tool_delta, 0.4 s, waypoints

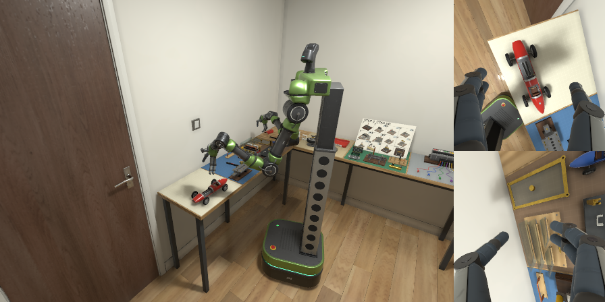R 313 788 2196, -17 89 42, 62 43 -65, 66, tips 0 -42 145, 12 41 147, -12 41 147. L -144 732 1337, -32 95 -3, -43 -11 90, 126, tips 0 75 145, 12 -74 147, -12 -74 147. Base. Camera 1786, -1 42 91, 100 3 0

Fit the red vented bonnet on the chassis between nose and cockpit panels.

R500500500500500500501t500500500 L501499500500500500500 B476385500
